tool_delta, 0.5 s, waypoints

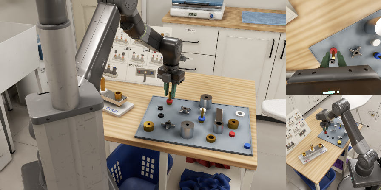R 118 675 1153, 0 100 0, 80 0 -60, 24. Base. Camera 737, 0 51 86, 100 0 0

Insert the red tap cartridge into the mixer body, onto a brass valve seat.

R499500518500500500476 B500501500
